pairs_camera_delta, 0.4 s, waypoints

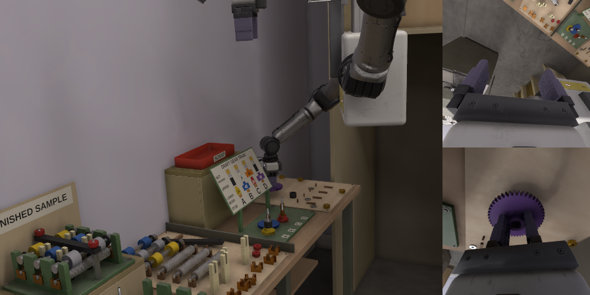R 223 158 2257, 7 97 24, -9 -23 97, 29. L 61 -266 1196, 7 97 24, 17 -24 95, 94. Base. Camera 756, -7 -97 -23

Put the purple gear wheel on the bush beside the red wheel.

R: position x=+62 y=-11 z=-140 rotation rx=-0.3 ry=-1.0 rz=-0.1 grip=-29 | L: position x=+0 y=+0 z=+0 | base forward=+0 left=+0 turn_left=+0.0
